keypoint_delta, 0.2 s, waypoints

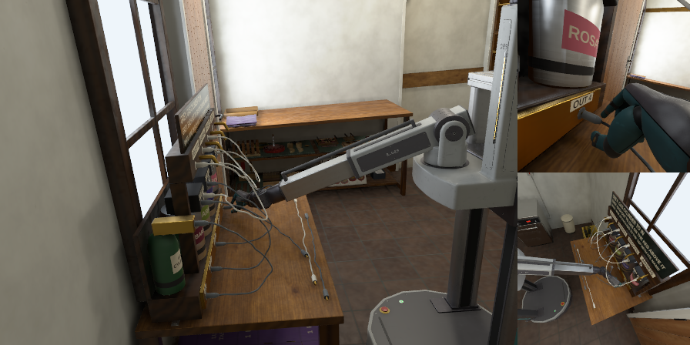R -186 757 1620, -60 75 27, -14 -43 89, 12, tips 16 26 121, 15 71 123, 7 34 80, -8 29 71, -17 31 63. Base. Camera 798, -3 34 94, 100 8 0

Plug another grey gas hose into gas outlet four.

R506504498495497501498493509t500500500i500499500m499501506r500502505l500501505 B500500500
